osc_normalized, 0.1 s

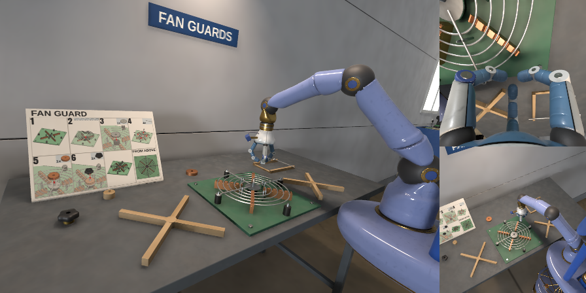R 550 170 93, -1 0 -100, 78 -62 -1, 20, tips 0 -18 133, 15 9 133, -15 9 133. Base. Camera -95 904 395, 77 -59 -25, -58 -81 10

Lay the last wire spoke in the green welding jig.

[0.056, -0.135, -0.002, 0.003, 0.000, -0.102, 0.72, 0.000, 0.000, 0.000, 0.000, 0.000, 0.000, 0.000, 0.000, 0.000, 0.000, 0.000, 0.000]
